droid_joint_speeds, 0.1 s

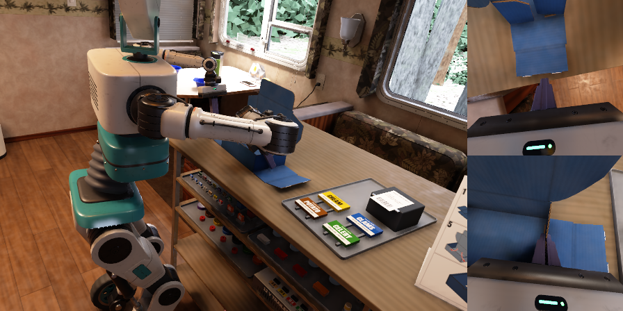R joints 88 33 -102 111 48 -72 84, 540 -95 19, 57 5 -82, 8 -100 0, 2. L joints 87 65 -90 95 98 -77 -55, 489 318 38, 8 -24 -97, -99 -11 -6, 0. Torso joints 325. Base. Camera -179 -1020 628, 45 77 -45, 88 -46 11

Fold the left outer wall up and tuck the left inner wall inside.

[0.00, 0.01, 0.00, 0.00, 0.00, 0.00, 0.00, 1.00, -0.16, 0.00, -0.05, 0.09, -0.13, 0.22, 0.15, 1.00, 0.001, 0.000, 0.000, 0.00]
